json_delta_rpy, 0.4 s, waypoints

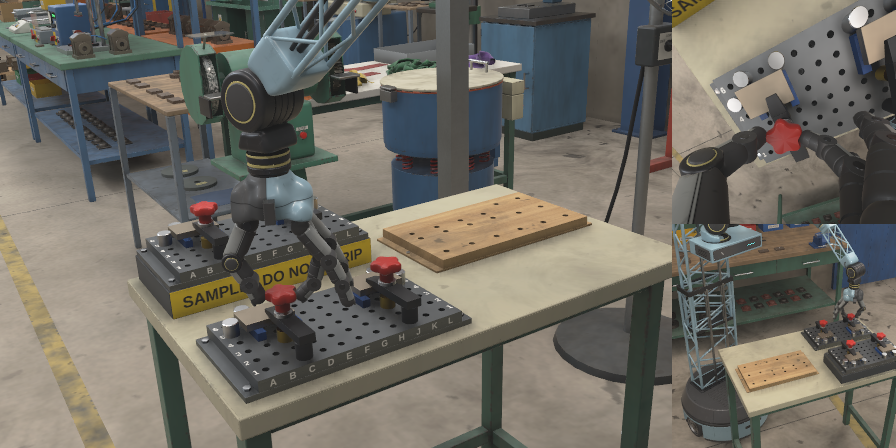R 675 467 106, 0 0 -100, -77 -64 0, 40, tips 0 -34 176, 30 95 176, 0 30 178, -30 95 176. Camera -29 1169 570, 60 -72 -35, -78 -63 -6

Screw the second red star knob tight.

{"arm": {"position": {"x": -0.9, "y": -0.1, "z": 0.7}, "rotation": {"roll": -0.2, "pitch": -0.3, "yaw": -21.9}, "grip": 0.17, "thumb": {"thumb_x": 0.0, "thumb_y": 13.2, "thumb_z": -4.0}, "index": {"index_x": 0.0, "index_y": -0.3, "index_z": 0.1}, "middle": {"middle_x": 0.0, "middle_y": -16.8, "middle_z": -5.0}, "ring": {"ring_x": 0.0, "ring_y": -0.4, "ring_z": 0.2}}}
